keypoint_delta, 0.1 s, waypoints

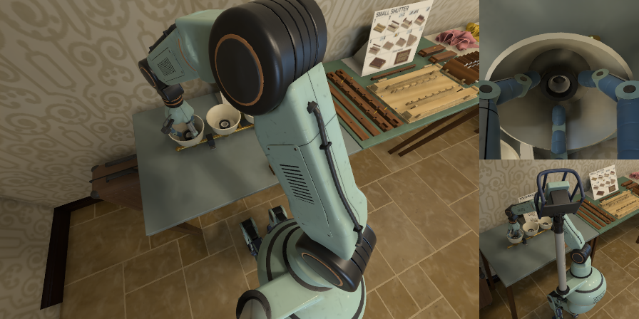R -205 508 397, 0 100 -1, -72 1 70, 51, tips 0 -34 146, 29 17 146, -29 16 146. Base. Head -22 62. Camera 625, 0 88 47, 100 0 0

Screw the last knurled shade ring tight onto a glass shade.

R500501500522500528479500472t500500500i499500500m499500500 B500500500 E502499
